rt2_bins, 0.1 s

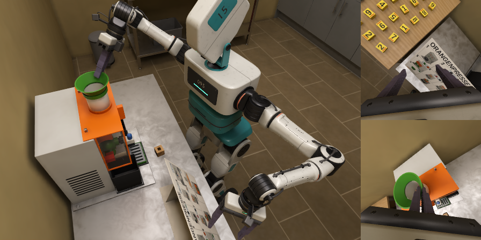R 515 -209 568, 60 3 -80, -64 -59 -50, 5. L 422 486 279, 34 -5 -94, 59 -77 25, 101. Base. Camera 720 622 1190, -39 -53 -75, -81 59 0

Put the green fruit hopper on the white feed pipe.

0 128 128 127 128 128 128 255 128 128 128 128 128 128 54 128 128 128
